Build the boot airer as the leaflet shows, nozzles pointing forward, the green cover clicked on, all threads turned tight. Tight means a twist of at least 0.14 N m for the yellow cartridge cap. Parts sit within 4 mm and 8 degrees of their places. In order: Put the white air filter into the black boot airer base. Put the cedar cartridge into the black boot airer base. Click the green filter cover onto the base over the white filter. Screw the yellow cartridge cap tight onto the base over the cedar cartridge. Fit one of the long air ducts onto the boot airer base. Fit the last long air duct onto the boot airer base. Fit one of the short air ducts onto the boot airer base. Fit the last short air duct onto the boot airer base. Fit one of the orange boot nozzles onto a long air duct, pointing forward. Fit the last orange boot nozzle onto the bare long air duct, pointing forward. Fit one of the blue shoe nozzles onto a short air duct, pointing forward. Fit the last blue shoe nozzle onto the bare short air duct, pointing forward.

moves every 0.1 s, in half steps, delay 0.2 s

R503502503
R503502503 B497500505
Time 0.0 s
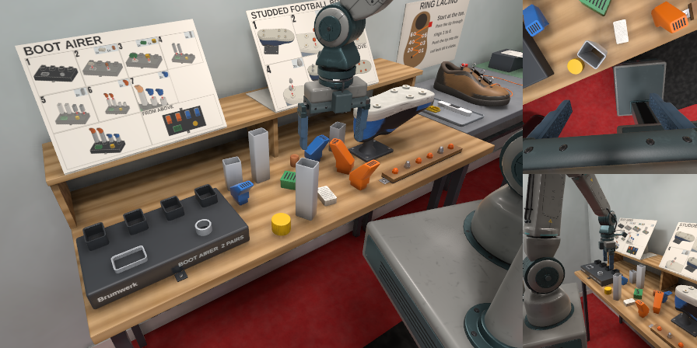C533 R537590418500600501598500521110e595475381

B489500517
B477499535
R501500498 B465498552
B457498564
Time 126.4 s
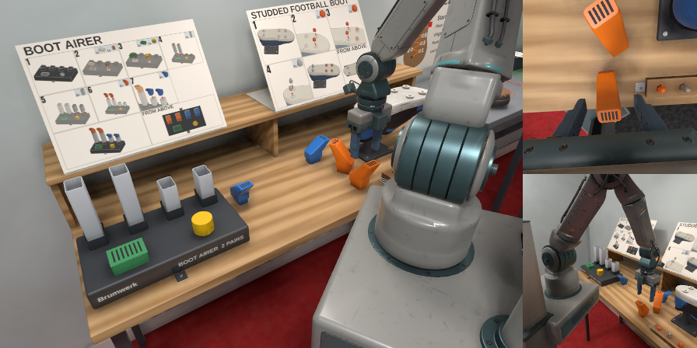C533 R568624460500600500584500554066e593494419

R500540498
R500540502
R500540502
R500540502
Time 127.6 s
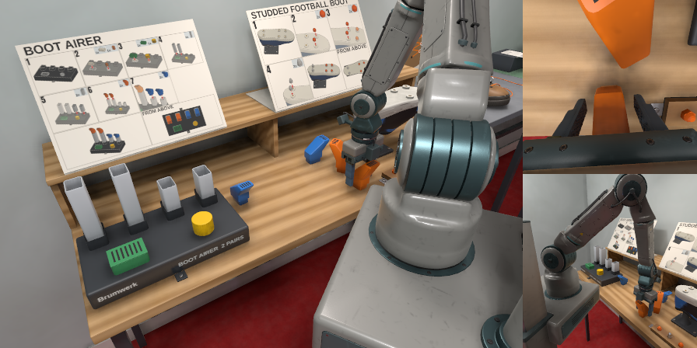C533 R567645460500600500583500556066e587505434

hold
hold
R498502499
R493502497
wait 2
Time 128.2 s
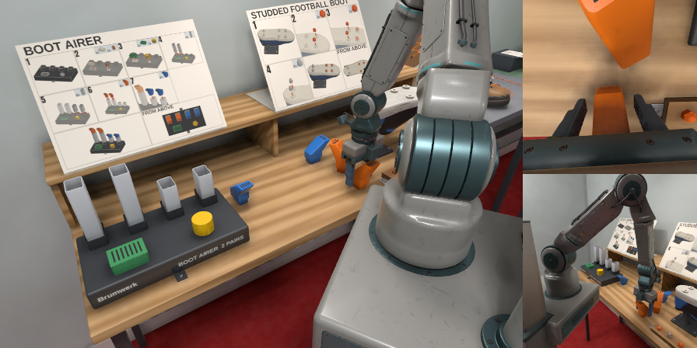C533 R567645460500600500583500556066e586505434

hold
R502502500500500500462
hold
hold
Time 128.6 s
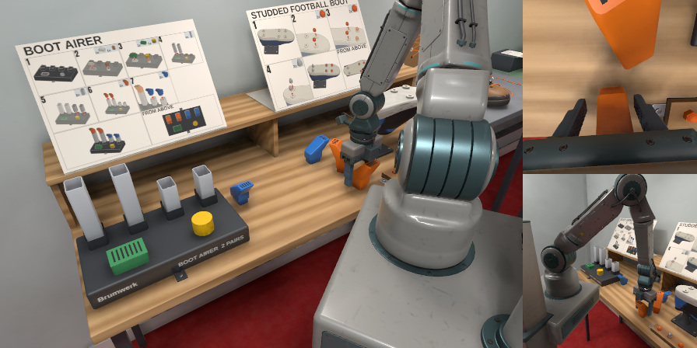C533 R566645460500600500583500556064e586505434

hold
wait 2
R500484500e514486482
R493466497e518474469
R473450490e503462460
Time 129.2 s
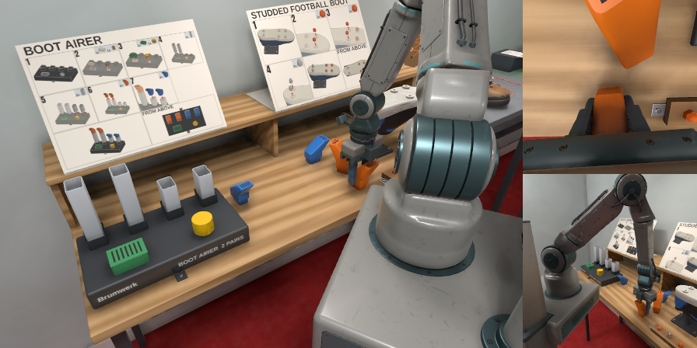C533 R566644460500600500583500556038e587504433

R446446480e480458459
R419444471e462454462
R406448464500502500500e453458464
R399452462
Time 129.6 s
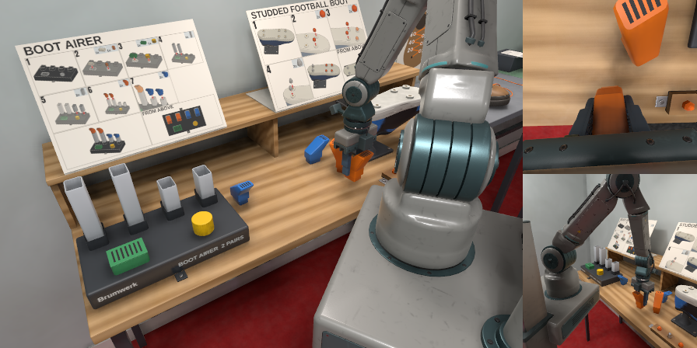C533 R556632456500600501583500556038e583496425

R396456460
R394458461
R396460460
R397460462498502500500
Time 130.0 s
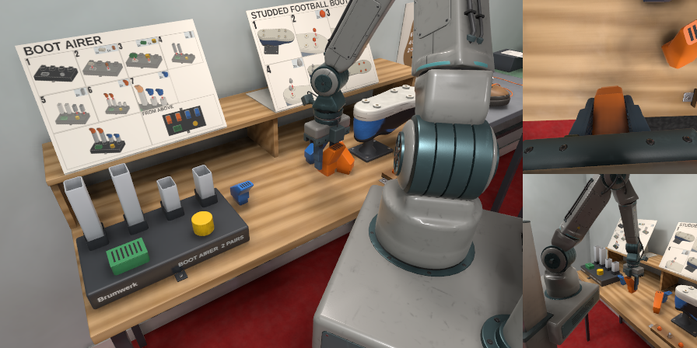C533 R535622448501600501583499555038e572490419

R399458462
R401458463e462488478
R404458465e461490480
R406458468500502502500e455494484
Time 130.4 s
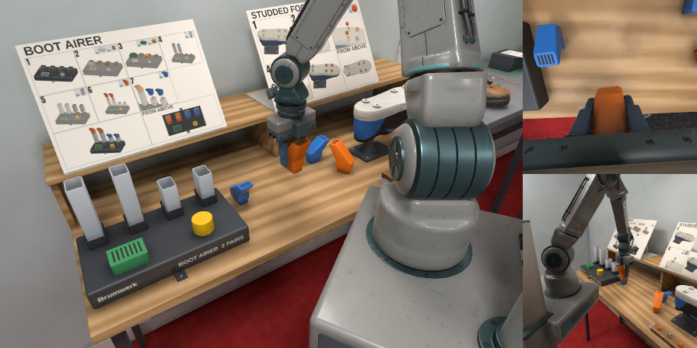C533 R516615441501600500584499555038e564487415

R411456469
R413454469
R401456463499500502500
R396456460
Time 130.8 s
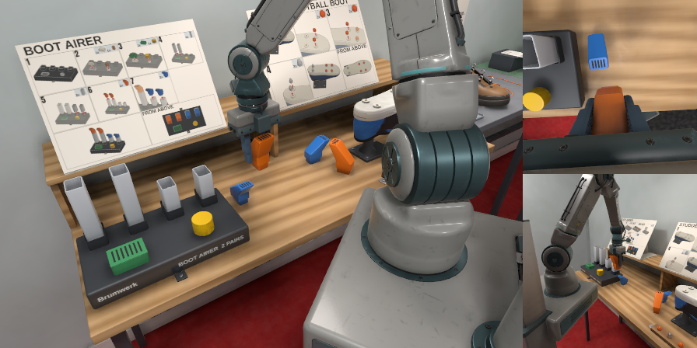C533 R495606434501600501584499554038e558486412

R396458460
R401456463
R403456463500502502500
R399456462e417530507
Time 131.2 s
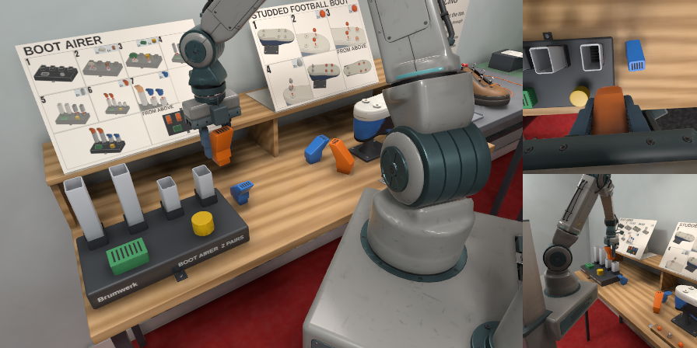C533 R471596425501600500584499554038e546487410

R399456462
R399458464
R401458463498502500500
R398456460
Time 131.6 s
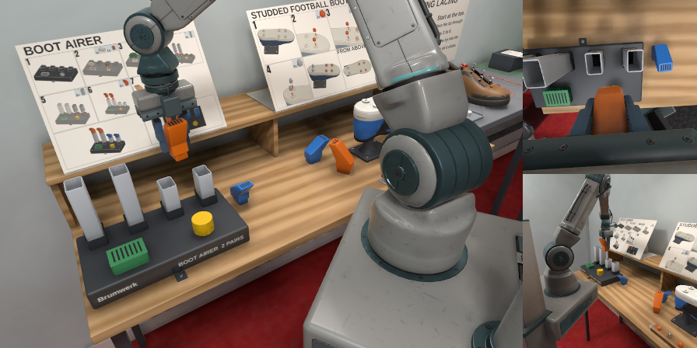C533 R450587417500600501585499553038e534491410

R399456462
R399460462500500502500
R399468462
R399482462
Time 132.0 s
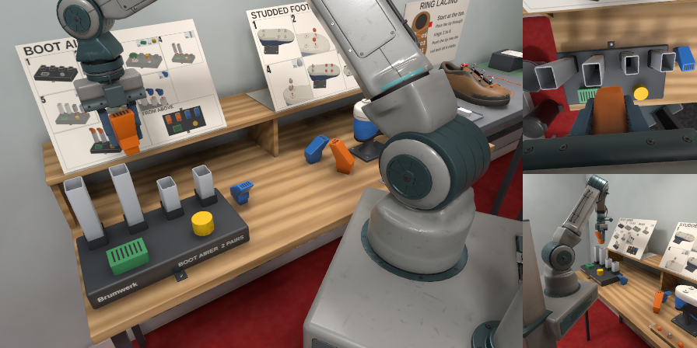C533 R428578409501600500586499552038e518498408

R403500463
R423528471500502502500e390598460
R448552479
R476564493
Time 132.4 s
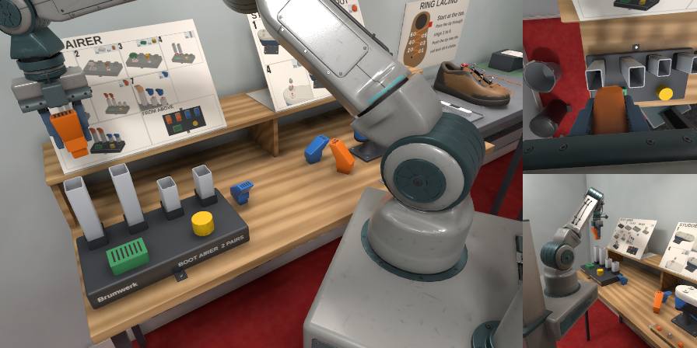C533 R409576403501600500586499552038e504507404

R494558499
R504538501
hold
hold
